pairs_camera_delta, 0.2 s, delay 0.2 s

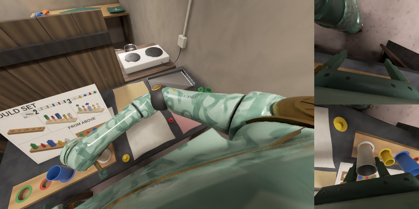R -268 223 480, -26 41 87, -56 67 -48, 47. L -345 417 395, 0 57 82, -89 38 -26, 110. Base. Head -28 55. Camera 627, 0 -57 -82

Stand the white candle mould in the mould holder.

R: position x=-8 y=+1 z=+8 grip=-5 | L: position x=+0 y=+0 z=+0 | base forward=+0 left=+0 turn_left=+0.0
